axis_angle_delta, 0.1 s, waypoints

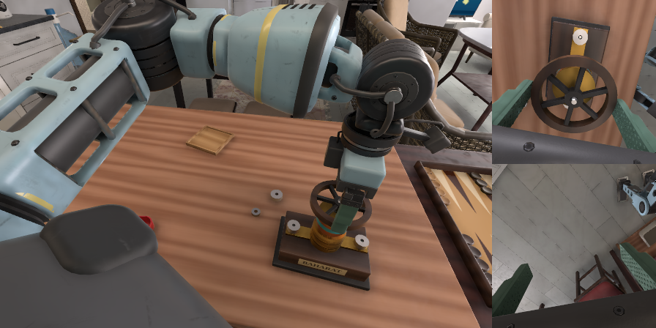R 14 -527 1052, 0 0 -100, 0 100 0, 110. L 490 92 975, 1 0 -100, -94 -34 -1, 99. Base. Head 40 42. Camera 189 53 1288, 57 47 -67, 64 -77 0

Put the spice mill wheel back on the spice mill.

right position: 0.0 -0.1 0.0; rotation: 0.98 -0.11 -0.15 0.1
left position: 0.0 0.0 -0.7; rotation: -0.69 0.72 -0.02 0.5; gripper: 8.9
head: -0.1 0.0
